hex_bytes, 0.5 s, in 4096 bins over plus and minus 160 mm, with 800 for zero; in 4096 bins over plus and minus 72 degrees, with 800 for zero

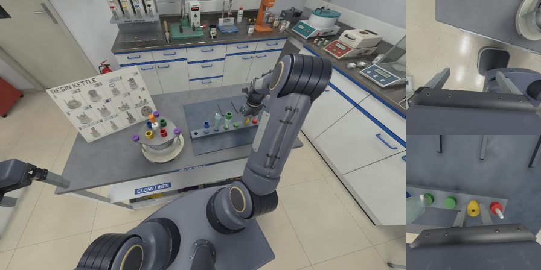R 252 588 518, 0 100 1, 89 0 45, 28. L -427 372 78, 0 100 0, 93 0 37, 110. Base. Head -22 55. Camera 658, 0 82 57, 100 0 0

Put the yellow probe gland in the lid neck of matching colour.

8465F33F17FE807749FFD8008027FF800800800000800800800800800
